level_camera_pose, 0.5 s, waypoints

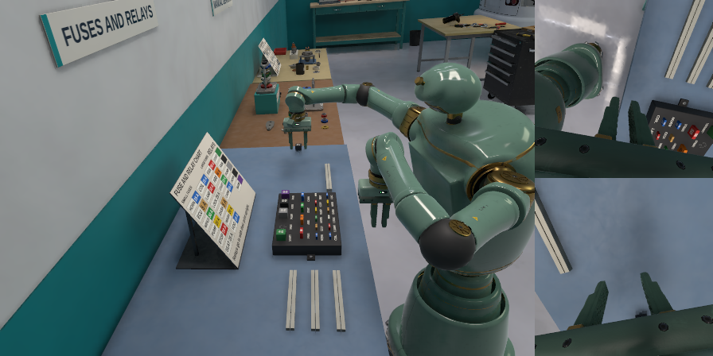R 77 672 1489, 0 100 -1, -99 0 13, 48. L 245 612 834, -1 100 1, -100 -1 9, 15. Base. Camera 765, -4 48 88, 100 8 0
R519668622500600499401500513048 L561653459499600501400499509015 B500500500

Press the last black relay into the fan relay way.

R520672656500600500401500514048 L561653458
